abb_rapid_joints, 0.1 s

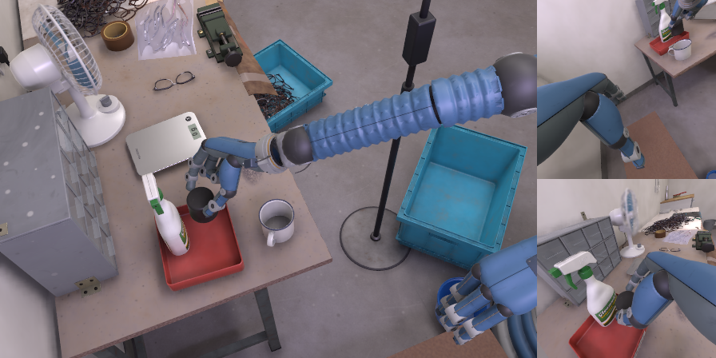R joints 107 3 -27 48 -13 -13 102, 1055 -560 129, 65 16 -74, 24 -97 0, 39, tips 26 30 198, 26 119 199, 11 71 103, -19 67 91. L joints 139 3 54 110 89 53 -76, 595 -76 194, 0 0 -100, -100 0 0, 154, tips 26 17 196, 37 -167 198, 7 -168 200, -22 -169 194. Torso joints 102. Camera 1040 122 1149, -13 -54 -83, -94 34 -8
T_ROB_R: MoveAbsJ [107.3,2.8,-26.7,47.9,-12.8,-13.3,102.1], vmax, fine, tool0;
T_ROB_R: g_MoveTo 38.6;
T_ROB_R: Set_thumb [26.2,30.4,197.9];
T_ROB_R: Set_index [26.3,119.0,199.4];
T_ROB_R: Set_middle [10.8,70.8,102.7];
T_ROB_R: Set_ring [-18.6,67.0,90.8];
T_ROB_L: MoveAbsJ [138.9,2.8,54.4,110.2,89.5,53.3,-76.1], vmax, fine, tool0;
T_ROB_L: g_MoveTo 153.6;
T_ROB_L: Set_thumb [26.4,17.3,196.4];
T_ROB_L: Set_index [37.1,-167.1,198.5];
T_ROB_L: Set_middle [7.1,-167.7,199.6];
T_ROB_L: Set_ring [-22.1,-168.6,193.7];
Set_torso [102.3];

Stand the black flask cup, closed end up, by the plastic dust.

T_ROB_R: MoveAbsJ [107.7,3.0,-26.3,47.9,-12.9,-13.4,101.7], vmax, fine, tool0;
T_ROB_R: g_MoveTo 23.6;
T_ROB_R: Set_thumb [27.7,56.8,192.9];
T_ROB_R: Set_index [29.7,93.7,194.6];
T_ROB_R: Set_middle [10.9,72.1,101.4];
T_ROB_R: Set_ring [-18.6,68.8,89.7];
T_ROB_L: MoveAbsJ [138.9,2.8,54.4,110.3,89.4,53.3,-76.0], vmax, fine, tool0;
